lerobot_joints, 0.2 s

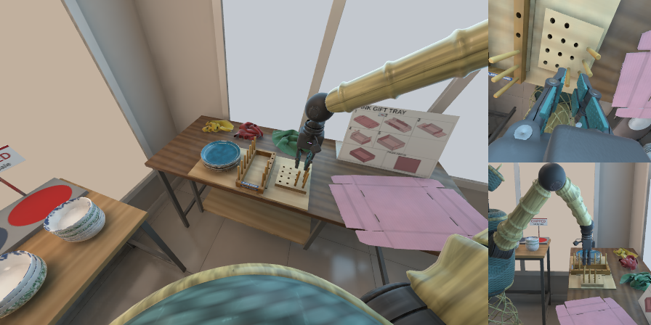R joints 161 40 9 127 -57 -52 70, 560 -339 162, 0 -1 -100, -52 -86 1, 22. Torso joints 557. Base. Head -11 43. Camera 132 -16 610, 72 -14 -68, -19 -98 0
{"j1.pos": 161.4, "j2.pos": 39.9, "j3.pos": 8.7, "j4.pos": 127.4, "j5.pos": -56.5, "j6.pos": -52.0, "j7.pos": 69.5, "grip.pos": 19, "t1.pos": 556.6, "forward.pos": 0.0, "left.pos": 0.0, "turn_left.pos": 0.0, "pan.pos": -10.9, "tilt.pos": 43.0}

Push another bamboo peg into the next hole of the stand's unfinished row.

{"j1.pos": 159.1, "j2.pos": 39.1, "j3.pos": 7.9, "j4.pos": 127.8, "j5.pos": -58.1, "j6.pos": -49.0, "j7.pos": 70.6, "grip.pos": 19, "t1.pos": 556.5, "forward.pos": 0.1, "left.pos": 0.0, "turn_left.pos": 0.0, "pan.pos": -10.9, "tilt.pos": 43.0}
